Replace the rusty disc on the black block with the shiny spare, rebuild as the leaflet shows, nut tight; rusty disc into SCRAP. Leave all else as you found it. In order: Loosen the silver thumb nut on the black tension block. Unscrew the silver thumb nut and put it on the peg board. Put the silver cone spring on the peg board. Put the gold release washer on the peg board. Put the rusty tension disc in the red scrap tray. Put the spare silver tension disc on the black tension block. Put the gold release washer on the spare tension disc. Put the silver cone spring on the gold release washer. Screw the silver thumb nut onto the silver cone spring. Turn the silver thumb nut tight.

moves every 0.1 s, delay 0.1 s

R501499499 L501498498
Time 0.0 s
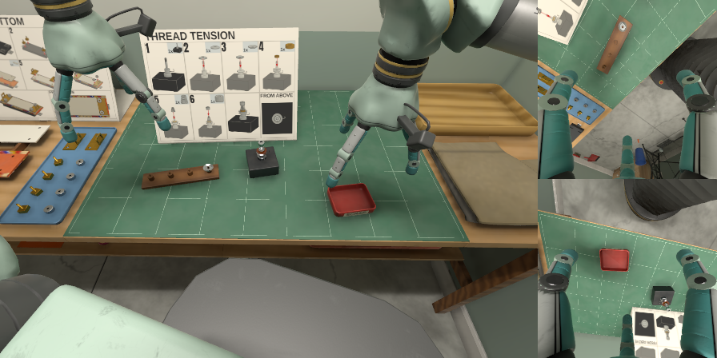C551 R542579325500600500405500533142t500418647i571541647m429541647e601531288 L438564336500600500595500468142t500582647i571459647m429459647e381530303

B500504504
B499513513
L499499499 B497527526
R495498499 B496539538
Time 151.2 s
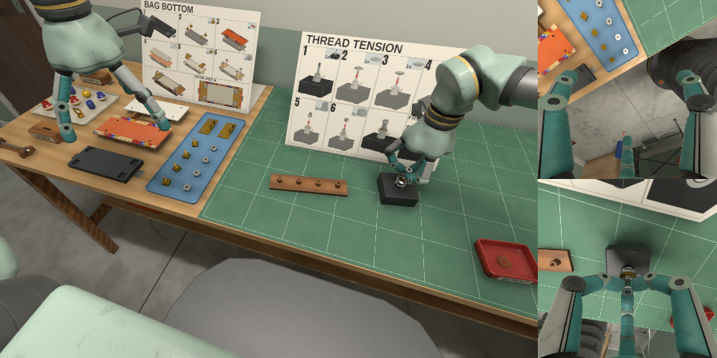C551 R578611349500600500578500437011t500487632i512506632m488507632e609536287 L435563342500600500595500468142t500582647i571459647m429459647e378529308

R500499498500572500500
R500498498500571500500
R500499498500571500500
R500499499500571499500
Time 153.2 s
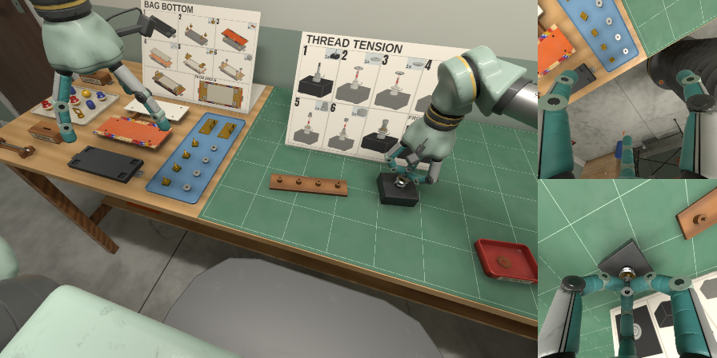C551 R578611349500600500473500596011t500487632i511506632m488506632e612550287 L435563342500600500595500468142t500582647i571459647m429459647e378529308

hold
Ri494497496m506497496
Rt500503498i495498497m505498497
R500499498500498500500t500502499i496498498m504498498
R500499498500488500500t500501499i499499499m501499499
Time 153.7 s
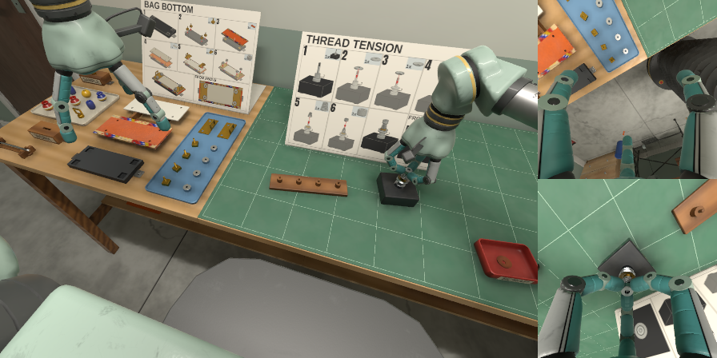C551 R578611349500600500478500598011t500486632i511506632m488507632e612550287 L435563342500600500595500468142t500582647i571459647m429459647e378529308

R500499498500476500500t500499500i501500500m499500500
R500499499500458500500t500498500i502501500m499501500
R500499499500444500500t500497500i503502500m498502500
R501499499500435500500t500497500
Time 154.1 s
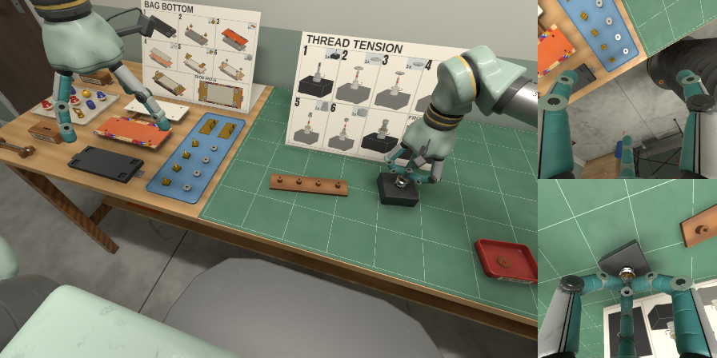C551 R578611349500600499451500587015t500485633i513507632m486507633e612549287 L435563342500600500595500468142t500582647i571459647m429459647e378529308

R501499499501431500500
R501498499501430500500i501501500m499501500
R501499498500429500500
R501498498500429500500i501500500
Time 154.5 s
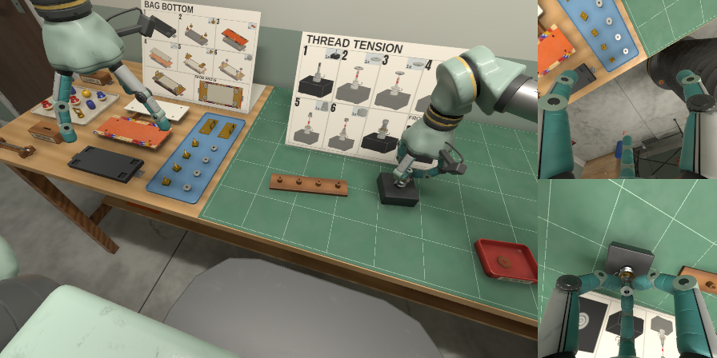C551 R578611349500600500404500529019t500482632i515509632m485509633e611546287 L436563342500600500595500468142t500582647i571459647m429459647e379529308

R500499498500429500500i501500500
R500498499500429500500
R500498499500429500500
R501499499500429500500
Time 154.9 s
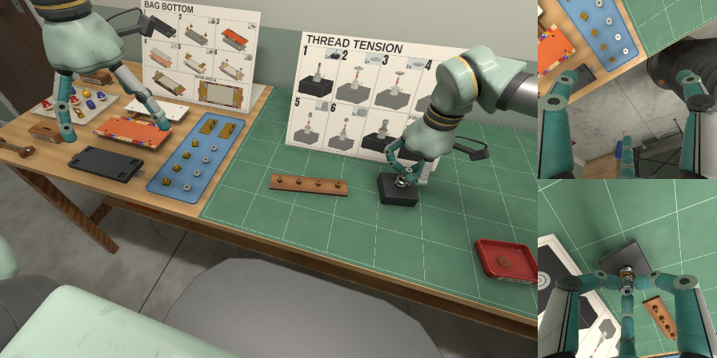C551 R578611349500600500412500452020t500482633i516509632m485509633e611542287 L436563342500600500595500468142t500582647i571459647m429459647e379529308

R501499499500429501500
R500499498500429501500
R500499498500429500500
R500498498500429500500
